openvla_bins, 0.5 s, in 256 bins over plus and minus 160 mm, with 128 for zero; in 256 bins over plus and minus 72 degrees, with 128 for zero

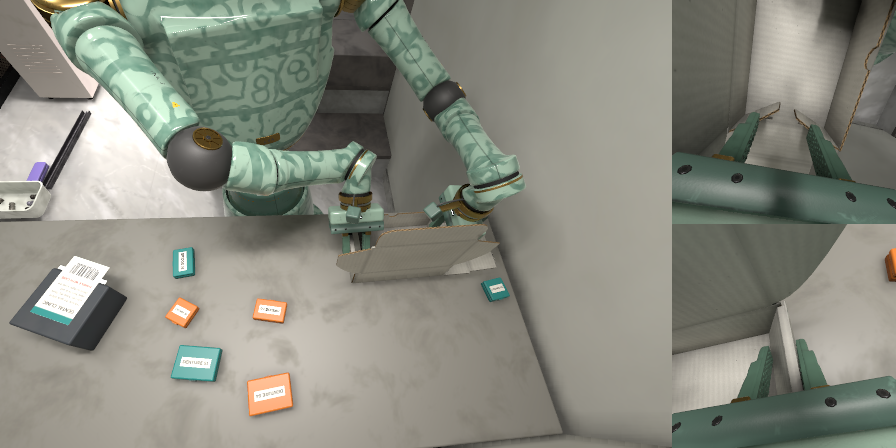R 45 78 709, 3 94 34, -99 7 -11, 29. L 228 30 707, -18 50 84, -8 -86 50, 58. Base. Camera 685, 8 -49 -87

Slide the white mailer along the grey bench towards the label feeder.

120 129 128 127 128 129 23 130 128 128 128 128 128 135 128 128 128
